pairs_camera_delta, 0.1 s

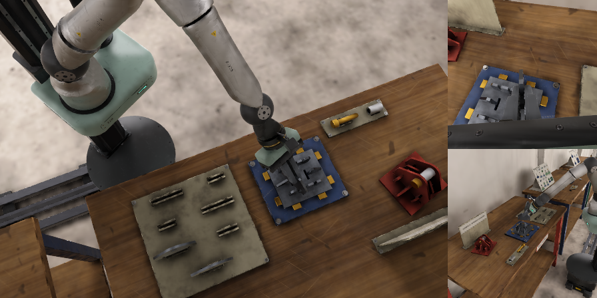R 181 71 954, 48 73 49, -73 64 -24, 6. Camera 1045, 0 -34 -94

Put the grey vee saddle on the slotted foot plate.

position x=+14 y=-9 z=+2 rotation rx=-0.1 ry=+3.0 rz=+7.4 grip=-6
